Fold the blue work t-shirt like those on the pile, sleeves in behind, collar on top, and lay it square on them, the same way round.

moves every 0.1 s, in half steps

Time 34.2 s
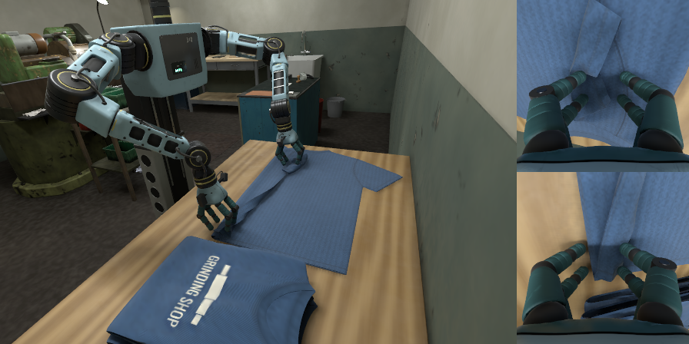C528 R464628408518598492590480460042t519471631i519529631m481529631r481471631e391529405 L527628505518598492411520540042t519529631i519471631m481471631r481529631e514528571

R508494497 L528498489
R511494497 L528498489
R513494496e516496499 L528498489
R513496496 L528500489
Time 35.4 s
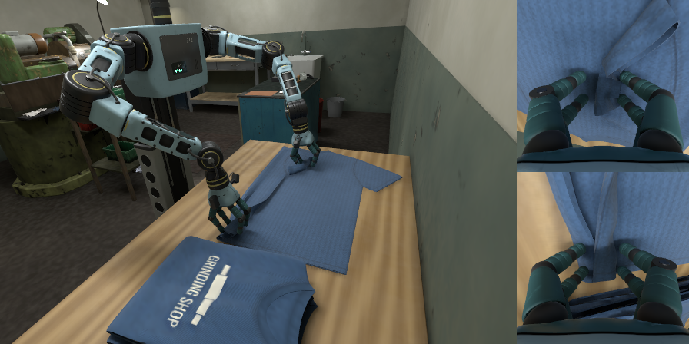C528 R473627403518598492590481460042t519471631i519529631m481529631r481471631e399530405 L542627499518598492411520540042t519529631i519471631m481471631r481529631e513531564

R528500489 L530500487
R530500490 L530500487
R530500487 L530498487
R531498489 L533498487
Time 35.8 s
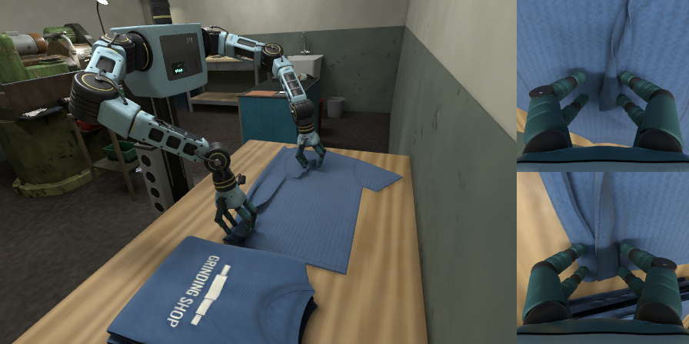C528 R478628401518598492590481460042t519471631i519529631m481529631r481471631e403532406 L547628496518598492411519540042t519529631i519471631m481471631r481529631e512532561

R531498486t500501500 L533498487
R533498487 L531500489
R533500487 L530498487
R533500487 L530498487
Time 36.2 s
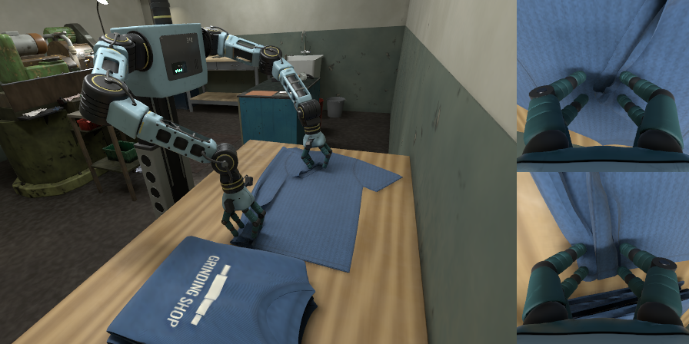C528 R483628399518598492590481460042t519471631i519529631m481529631r481471631e407533407 L553628494518598492411519540042t519529631i519471631m481471631r481529631e510534557

R533500487 L528498489
R530498487 L524498490
R530498490 L521496493
R528492489 L517494494
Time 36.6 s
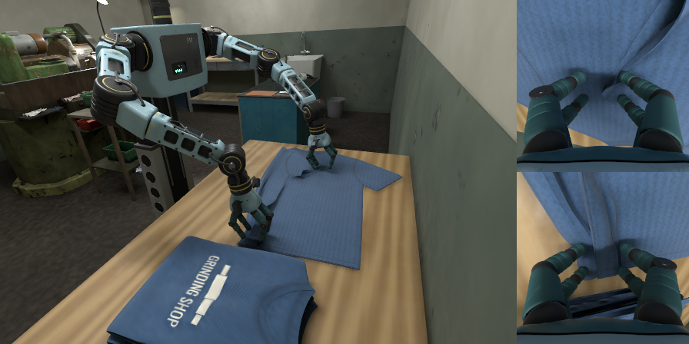C528 R488628397518598492590481460042t519471631i519529631m481529631r481471631e412534409 L557627492518598492410519540042t519529631i519471631m481471631r481529631e507537552

R528488489e530498510 L513488496
R527478490 L513478496
R525468489t500500501 L511468497
R524458490 L511456497
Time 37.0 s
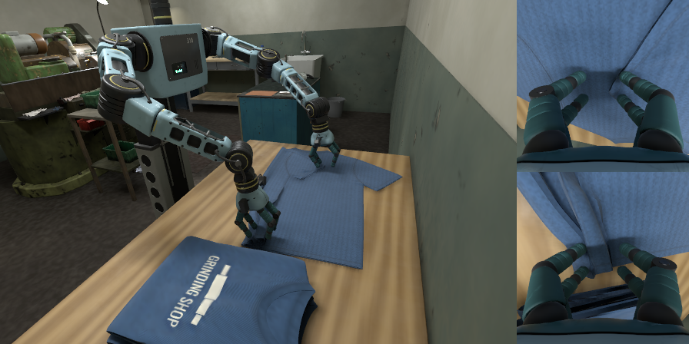C528 R493624394518598492590481460042t519471631i519529631m481529631r481471631e416534410 L559624491518598492411520540042t519529631i519471631m481471631r481529631e507536550

R524448490t500499500 L510448499
R523440492t500500499 L508440500
R524432493 L506434500
R521428493 L503430500
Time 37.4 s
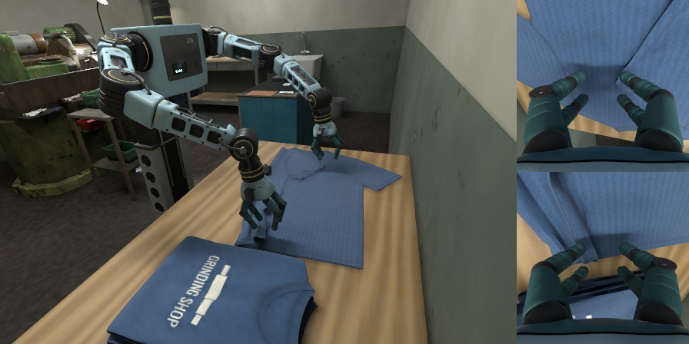C528 R497615393518598492590480460042t519471631i519529631m481529631r481471631e417531410 L561615490518598492411520540042t519529631i519471631m481471631r481529631e509531552

R521430493 L503430500
R514448494 L500448500
L499470501
R501488501
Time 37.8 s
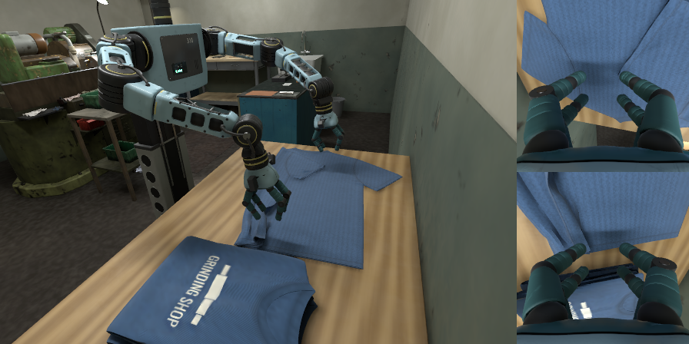C528 R499607392518598492590480460042t519471631i519529631m481529631r481471631e418527409 L561607490518598491411520540042t519529631i519471631m481471631r481529631e512526555

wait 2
L499498504
R496500504t500493500i500507500m500507500r500493500
R490504504501496504500
R484512507503494508500
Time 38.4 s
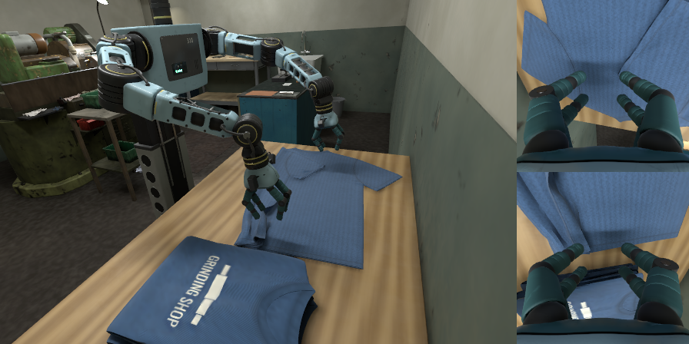C528 R499608392518598492590481460050t519466631i519533631m481533631r481467631e418527409 L561607490518598492411520540042t519529631i519471631m481471631r481529631e512526555

R479518507504490513500
R476526510506488517500
R473532510506486520500
R473538510507484521500
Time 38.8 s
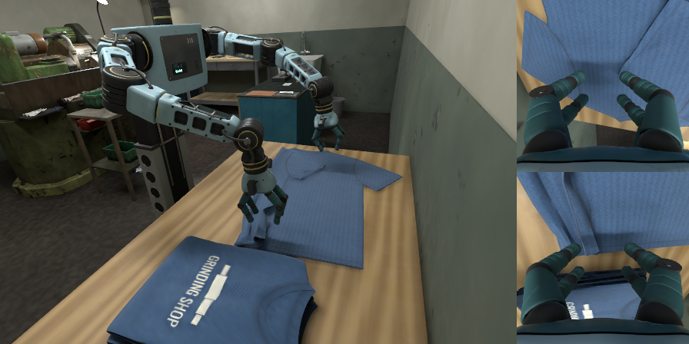C528 R495612393510599496593490465055t519464631i519536631m481536631r481464631e420529410 L562607490518598492411520540042t519529631i519471631m481471631r481529631e512526555

R476542510507482521500 L497498503
R480548508507484521500
R483550508506486517500
R487550507504490513500e544526535
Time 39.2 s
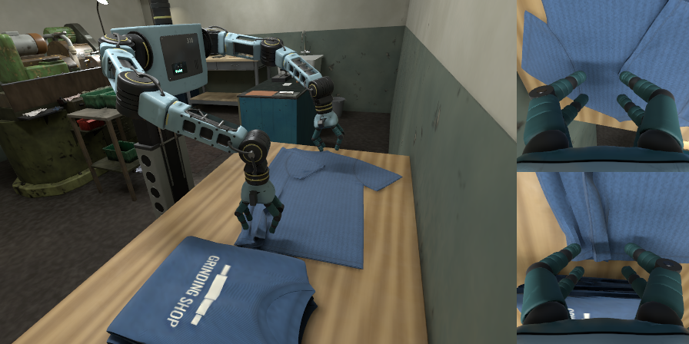C528 R492619394498600501597502474055t519464631i519536631m481536631r481464631e425533414 L561607490518598492411520540042t519529631i519471631m481471631r481529631e512526555

R489550506
R492544506
R494538506
R496528504
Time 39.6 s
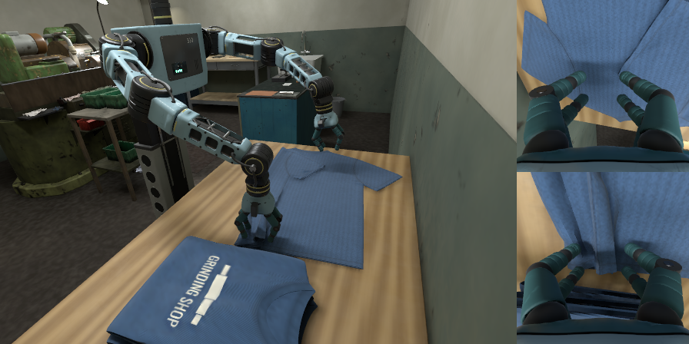C528 R491626394495600502597505477055t519464631i519536631m481536631r481464631e429537418 L561607490518598492411520540042t519529631i519471631m481471631r481529631e512526555

hold
hold
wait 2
Rt500500501
hold
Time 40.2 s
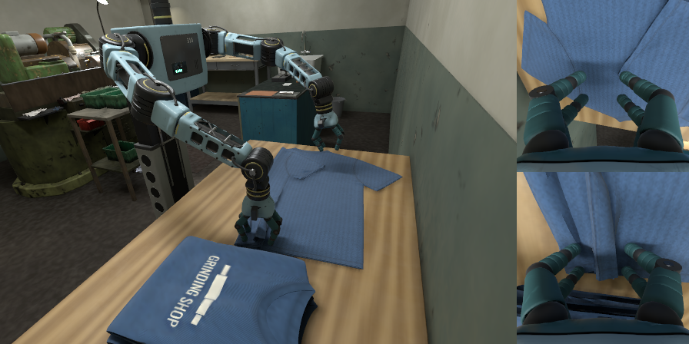C528 R491629394495600502597505477055t519464631i519536631m481536631r481464631e430538420 L561607490518598492411520540042t519529631i519471631m481471631r481529631e512526555

Rt500504500i500496500m500496500r500504500
R496498501t500505500i500495500m500495500r500505500
R494498503t500505500
R492498503t500505500i500495500m500495500r500505500
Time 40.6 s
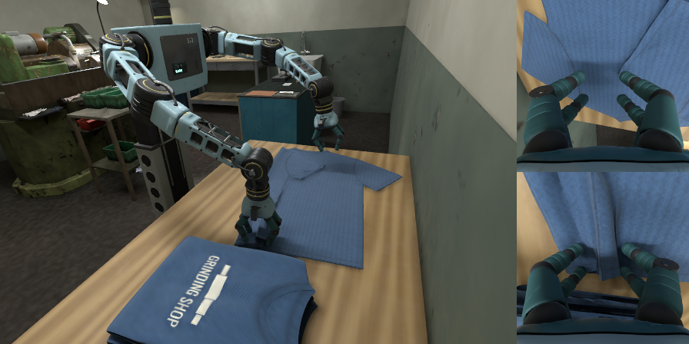C528 R490629394495600502597505476047t519469631i519532631m481532631r481468631e430538419 L561607490518598492411520540042t519529631i519471631m481471631r481529631e512526555

R492496506t500505500i500495500m500495500r500505500
R490496504t500505500i500495500m500495500r500505500
R490496504t500505500i500495500m500495500r500505500
R490498504t500505500i500495500m500495500r500505500
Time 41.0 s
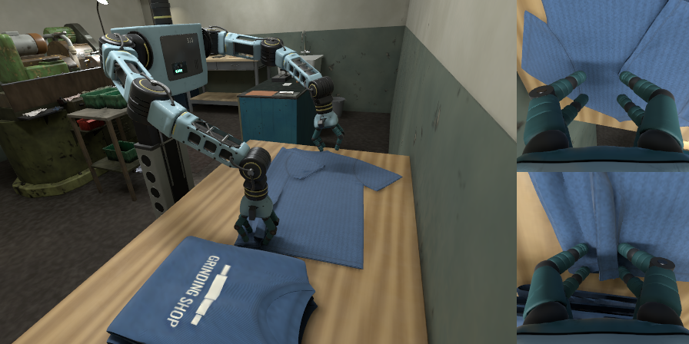C528 R489629395495600501597505477035t519475631i519526631m481526631r481473631e428538418 L561607490518598492411520540042t519529631i519471631m481471631r481529631e512526555

R490498504t500505500i500495500m500495500r500505500
R492498506t500505500i500495500m500495500r500505500
R490498504t500505500i500495500m500495500r500505500
R490496504t500505500i500495500m500495500r500505500
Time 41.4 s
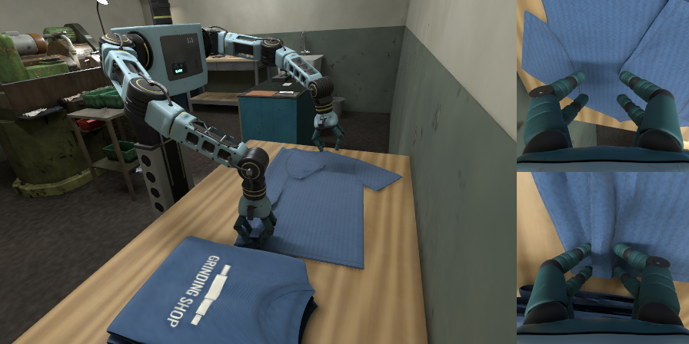C528 R488629395495600501597505476024t519481631i519521631m481521631r481479631e427538417 L561607490518598492411520540042t519529631i519471631m481471631r481529631e512526555

R490496504t500505500i500495500m500495500r500505500
R492496506t500505500i500495500m500495500r500505500
R492498506t500505500i500495500m500495500r500505500
R492498503t500505500i500495500m500495500r500505500
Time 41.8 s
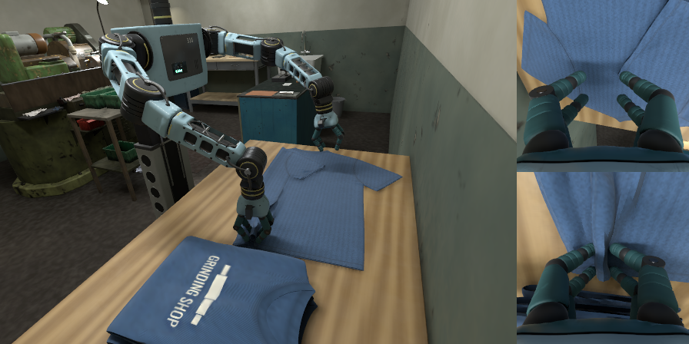C528 R487629395495600501597505477013t519487631i519516631m481515631r481484631e425537416 L561607490518598492411520540042t519529631i519471631m481471631r481529631e512526555

R492498503t500506500i500495500m500495500r500505500
R492498503t500506500i500495500m500495500r500505500
R492498506t500506500i500494500m500495500r500506500
R492498506t500506500i500494500m500495500r500505500
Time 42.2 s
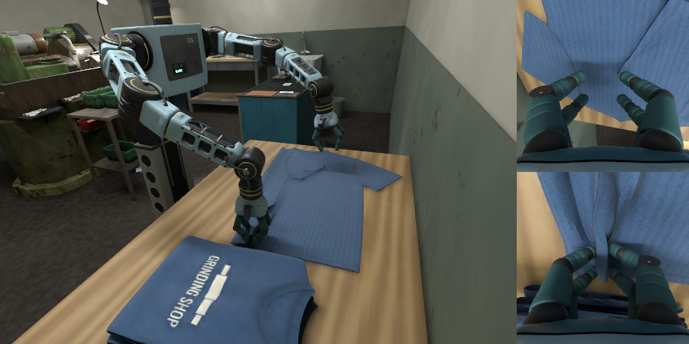C528 R486629396495600501597505477004t519493632i519513632m481511631r481489631e424537415 L561607490518598492411520540042t519529631i519471631m481471631r481529631e512526555

R490496504t500506500i500493500m500494500r500506500
Rt500507499i500492499m500494500r500506500
Rt500503498i500496498m500493499r500507499
Rt500503498m500491498r500508498
Rm500495498r500509498
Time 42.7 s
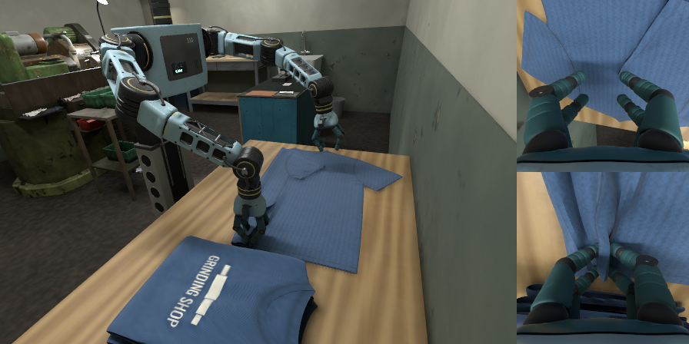C528 R485629396495600501597505477003t519494632i519513633m481510633r481491633e423537414 L561607490518598492411520540042t519529631i519471631m481471631r481529631e512526555

Rt500511495i500483493m500485492r500514493
Rt500519490i500471485m500473484r500526484
Rt500525485i500462476m500463475r500535475
Rr500534476
hold
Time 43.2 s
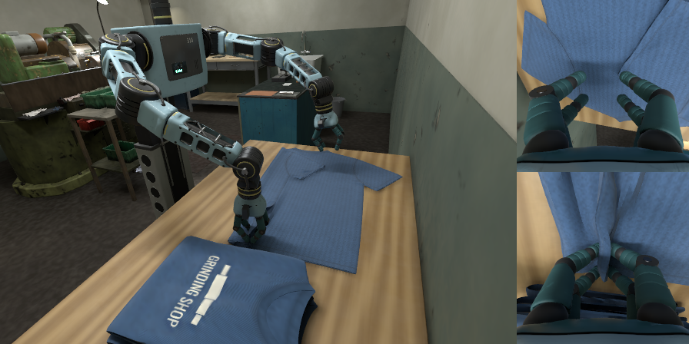C528 R485629396495600502597505477001t519495632i519512632m481510633r481493632e423537414 L561607490518598492411520540042t519529631i519471631m481471631r481529631e512526555

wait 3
R497492503
R494486503
R492478506
R489472506
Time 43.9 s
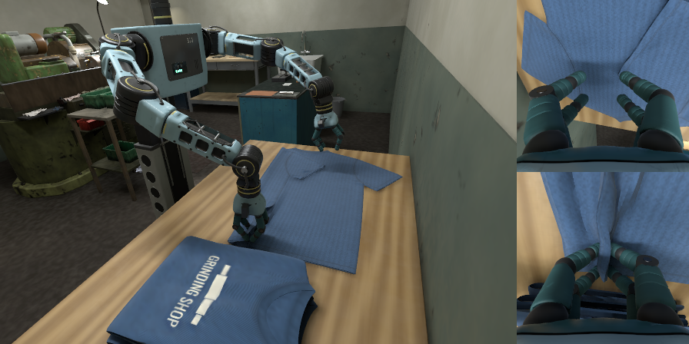C528 R485627396495600501597505476001t519495632i519512632m481510633r481493632e422536413 L561607490518598492411520540042t519529631i519471631m481471631r481529631e512526555

R486468506
R484468507
R482476510500502500500
R479484510501504501500
